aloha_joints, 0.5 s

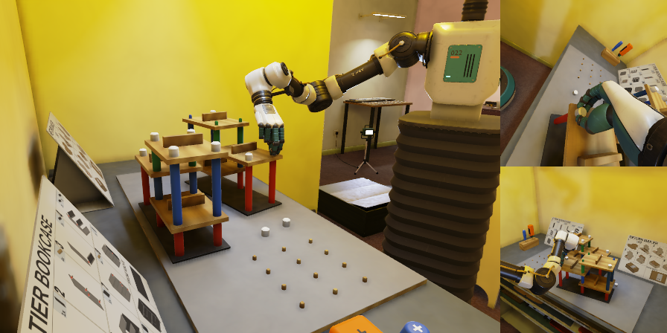R joints 19 56 93 84 -86 -48, 451 -434 197, 0 -1 -100, 58 81 -1, 11, tips 15 34 124, 24 61 125, 5 61 125, -10 41 58, -21 40 53. Torso joints 447. Base. Camera 1311 93 450, -78 -55 -30, -58 81 1
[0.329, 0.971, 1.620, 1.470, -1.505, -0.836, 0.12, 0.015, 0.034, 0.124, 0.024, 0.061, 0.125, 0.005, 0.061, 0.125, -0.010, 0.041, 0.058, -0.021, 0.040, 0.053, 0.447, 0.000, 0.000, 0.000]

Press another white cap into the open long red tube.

[0.329, 0.969, 1.617, 1.468, -1.502, -0.840, 0.30, 0.015, 0.023, 0.124, 0.024, 0.071, 0.125, 0.005, 0.070, 0.125, -0.009, 0.040, 0.061, -0.022, 0.039, 0.056, 0.447, 0.000, 0.000, 0.001]
